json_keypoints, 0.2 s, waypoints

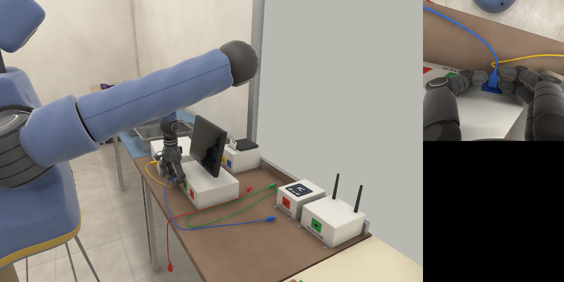R 570 82 41, 3 2 -100, -12 99 2, 21, tips 0 -23 158, 15 21 160, -15 21 160. Base. Camera 159 -929 658, 48 80 -37, 86 -52 0
{"arm": {"points": [566.2, 79.5, 160.7, 572.8, 61.8, 40.5, 567.9, 102.7, 41.2], "thumb": [0.0, -22.6, 158.3], "index": [15.2, 21.0, 159.7], "middle": [-15.2, 21.1, 159.9]}, "base": [0.0, 0.0, 0.000]}

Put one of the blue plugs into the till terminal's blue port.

{"arm": {"points": [566.6, 79.2, 160.6, 573.1, 61.2, 40.3, 568.1, 102.8, 41.1], "thumb": [0.0, -23.0, 158.6], "index": [15.2, 21.3, 160.0], "middle": [-15.2, 22.0, 160.0]}, "base": [0.0, -0.1, 0.000]}
